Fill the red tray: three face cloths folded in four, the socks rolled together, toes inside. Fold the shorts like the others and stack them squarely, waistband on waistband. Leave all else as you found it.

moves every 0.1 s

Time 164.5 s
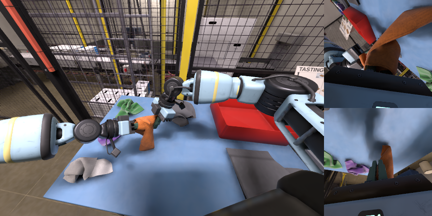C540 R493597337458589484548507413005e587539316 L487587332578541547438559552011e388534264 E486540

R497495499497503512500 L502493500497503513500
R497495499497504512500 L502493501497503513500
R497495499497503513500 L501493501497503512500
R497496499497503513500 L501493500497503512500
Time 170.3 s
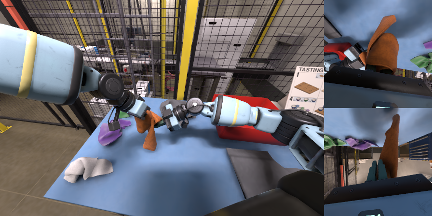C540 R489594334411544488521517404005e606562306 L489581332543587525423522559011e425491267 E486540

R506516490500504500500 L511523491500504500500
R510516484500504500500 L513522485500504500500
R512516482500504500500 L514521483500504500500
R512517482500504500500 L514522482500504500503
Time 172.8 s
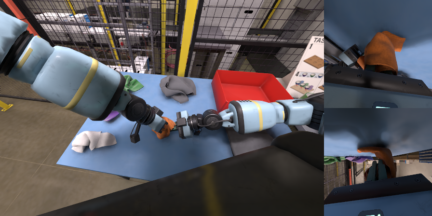C553 R503612315410544504504517402005e622556299 L505604314547587518434521572014e440495279 E486552

hold
hold
hold
hold
hold
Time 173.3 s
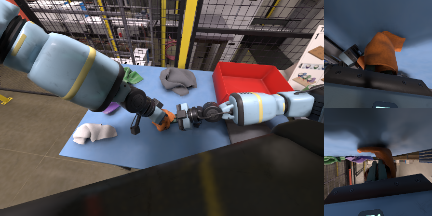C555 R503611316410544504504517402005e622556300 L505603315547587518434521572014e440495280 E486554

R500500501500500500515
R500499501500500500535 L500500500500500500497
hold
R500499500500500500532
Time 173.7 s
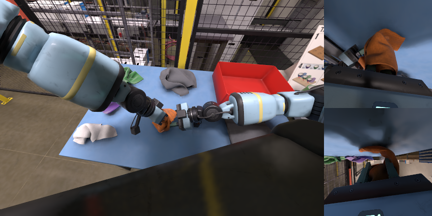C555 R503611316410544504505517402046e622556300 L505603315547587518434521572011e440495280 E486554

R500499500
R500498500500500500526
hold
R501498500 L500500500500500500503
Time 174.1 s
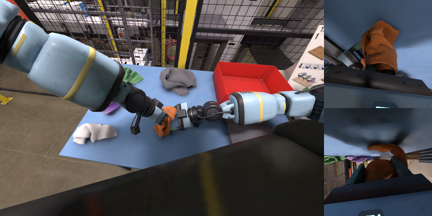C555 R503611316410544503505517402080e622556300 L505603315547587518434521572011e440495280 E486554

R507495499
R513492499
R515491499
R515490499
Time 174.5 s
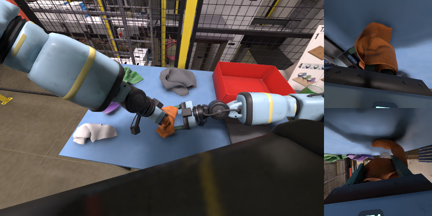C555 R508607316410544504504517402080e626556295 L505603315547587518434521572014e440495280 E486554

R515490499
R514492499 L500500500500500500503
R508495500
hold
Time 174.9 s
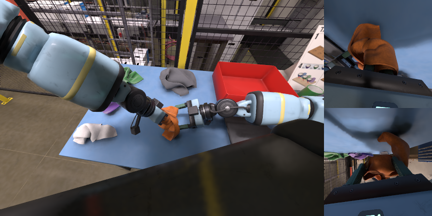C555 R513604316410544504505517402080e631554290 L505603315547586518434521572017e440495280 E486554

L500501500500500500497
R500500500
L500500500
hold
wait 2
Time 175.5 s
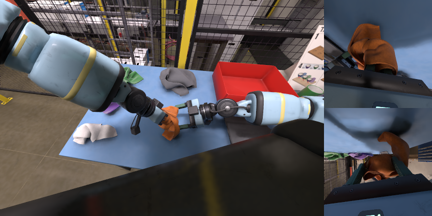C555 R513604316410544504505517402080e631555290 L505603315547586518434521572014e441495280 E486554

L500500500500500500503
hold
hold
L500500500500500500497
R501499500500500500490 L500500500500500500492
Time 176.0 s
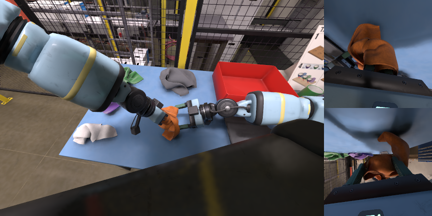C555 R513604316410544504505517402080e631555290 L505603315547586518434521572017e441495280 E486554

R508495500 L500500500500500500492
R516490499500500500490 L500500500500500500497
R520487499500500500490
R520486499500500500486
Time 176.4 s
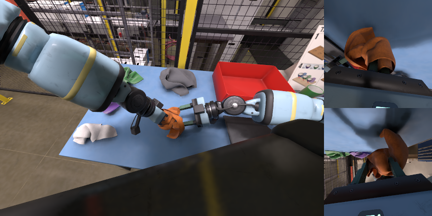C555 R519600315410544504504517402060e636552284 L505603315547586518434521572005e440495280 E486554

R520486499
R520487499
R518487499502497495500
R517488499504493490497 L500500500500500501490
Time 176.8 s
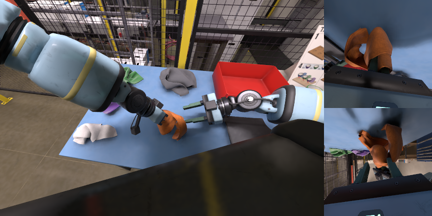C555 R528594315411546503507518402050e641547277 L505603315547586518434521572005e440495280 E486554

R517488500505492488500
R517489500506493488500
R517489500506493488500
R517489499506492488500
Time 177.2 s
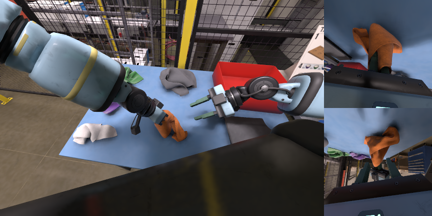C555 R535589315421562498521524405047e643543275 L505604315546587518433521572005e441495280 E486554

R518489499506492488500
R518489499505493487497
R517489500505493487500
R517488500506492488496
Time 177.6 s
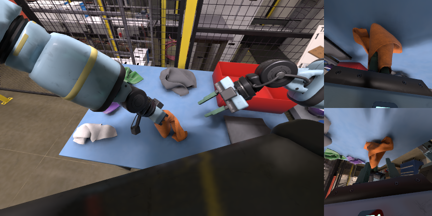C555 R543584314435576496537526411044e643540274 L505603315546587518433521572005e441495279 E486554

R517489499506492488500
R517489499505493488500
R517489500505493488500
R517488500506492487500
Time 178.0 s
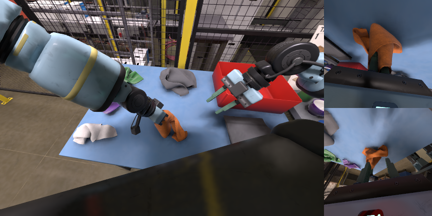C555 R551579314451587496551526418043e643539275 L505603315546587518433521572005e441495279 E486554

R517488499506492487500
R516490499505493488497
R511493500503496493500
hold
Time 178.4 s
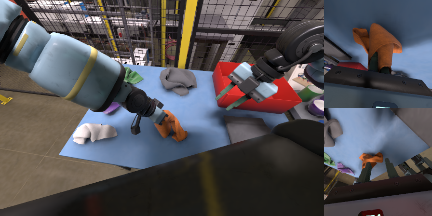C555 R558574314465594499563522425040e642537276 L505603315546587518433521572005e441495279 E486554

hold
hold
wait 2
L501499500500501499500
L506497498501502498500
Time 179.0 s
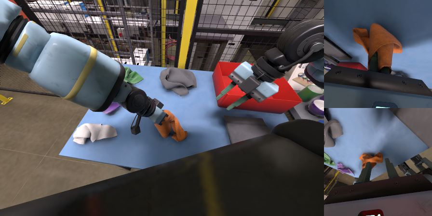C555 R558574314465594499563522425040e642537276 L506603315547587517434521572005e441495280 E486554

L516494496503504495500
L527487493506507491500
L533478493508509487500
L532470497510510484500
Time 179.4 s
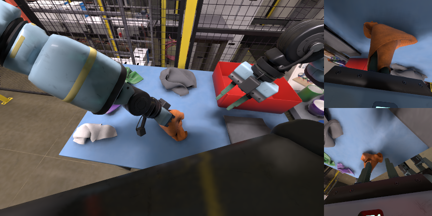C555 R558574314465594499563522425040e642537276 L516598312559578519444522580005e438496280 E486554

L524465503510508482500
L515464508509506482500
L506464512508504483500
L499465516508502483500
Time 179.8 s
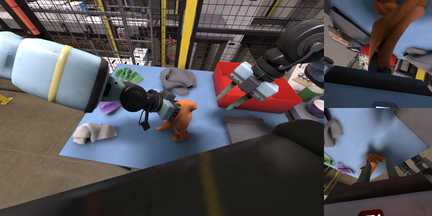C555 R558574314465594499563522425040e642537276 L524582315579558523458523588005e423505281 E486554

L491465519508500482500
L484467522508497482500
L477470524508495484500
L473474524508494486500
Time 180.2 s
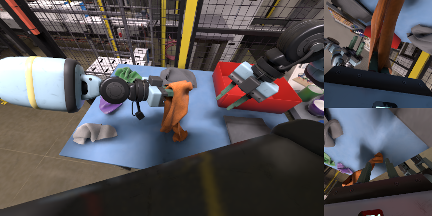C555 R558574314465594499563522425040e642537276 L517568324589533531461522589005e403522278 E486554

L470479523507494487500
L470483520506493489500
L471486518506493491500
L474489514505494492500
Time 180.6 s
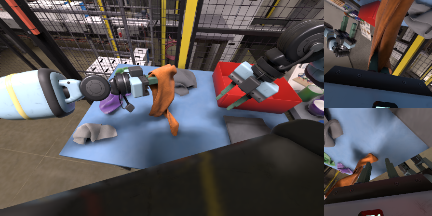C555 R558574314465594499563522425040e642537276 L504560334589515543455520587005e390539271 E486554

L477492512504494494500
L482494509503495496500
L488496506502497497500
L492499503501498498500
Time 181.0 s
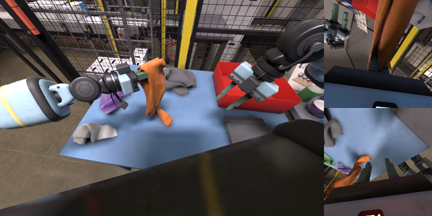C555 R558574314465594499563522425040e642537276 L496557338587506550450519585005e386547266 E486554

hold
L500499500
hold
hold
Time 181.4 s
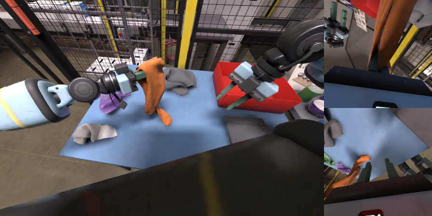C555 R558574314465594499563522425040e642537276 L495557338586506550449519584005e385548266 E486554

hold
hold
hold
hold
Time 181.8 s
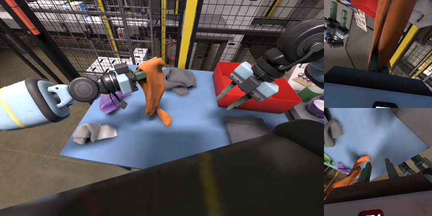C555 R558574314465594499563522425040e642537276 L495557338586506550450519584005e385548266 E486554

hold
hold
hold
hold
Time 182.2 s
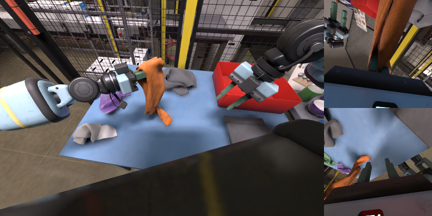C555 R558574314465594499563522425040e642537276 L495557338586506550450519584005e385548266 E486554

hold
hold
hold
L500500500506503505500
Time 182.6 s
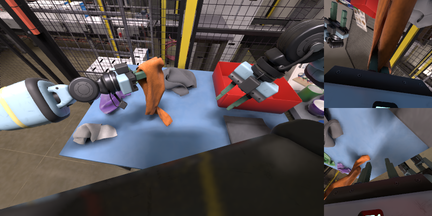C555 R558574314465594499563522425040e642537276 L495557338586506550450519584005e385548266 E486554

L501499500511505509500
L501499500512505510500
L501499500512505511500
L501499500513506511500
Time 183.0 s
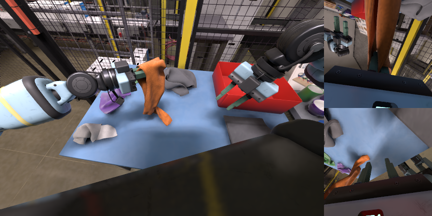C555 R558574314465594499563522425040e642537276 L496556338589511545455497589005e386551266 E486554

L501499500513506511500
L501499501512505511500
L501498500512505511500
L501498500512506511500
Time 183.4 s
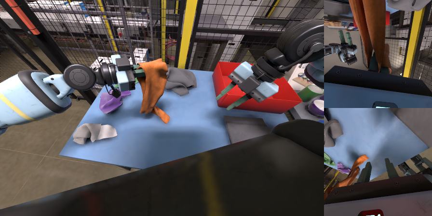C555 R558574314465594499563522425040e642537276 L496556338590518540466473590005e388553267 E486554

L501498500512506511500
L501499500512505511500
L501499500513505510500
L501499500513506511500
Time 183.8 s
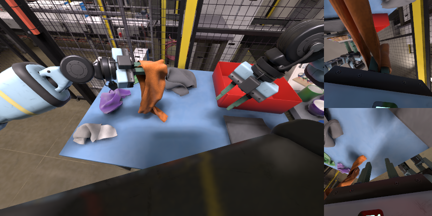C555 R558574314465594499563522425040e642537276 L496555338590525536479451585005e389551269 E486554

L501499501512505511500
L501498501512505511500e502489504
L501499500512506511500
L501499499512506511500
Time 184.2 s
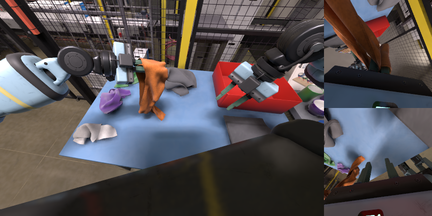C555 R558574314465594499563522425040e642537276 L497555338588534534496434575005e390548271 E486554

L501499500512505511500
L501499500512505511500
L501499500513506511500
L501499500512506511500
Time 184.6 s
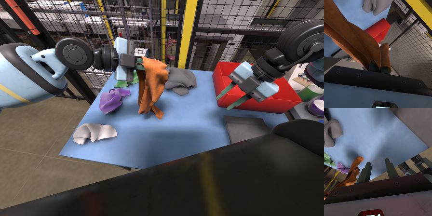C555 R558574314465594499563522425040e642537276 L497554338584542534514422561005e392544272 E486554

L501499500512505510500e501487502
L501499500512505510500
L501499500512505511500
L501499500512505511500
